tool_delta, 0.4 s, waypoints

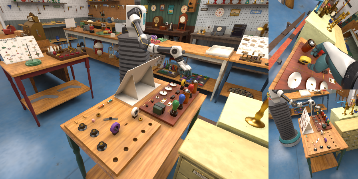R 414 482 1006, 1 100 2, 72 0 -69, 38, tips 15 19 124, 24 68 125, 7 75 125, -10 41 66, -21 39 59. Base. Camera 597, 1 51 86, 100 -1 0

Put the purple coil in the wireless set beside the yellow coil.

R349451483501499492493t500504500i500500500m500496500r500500500l500500500 B500500500
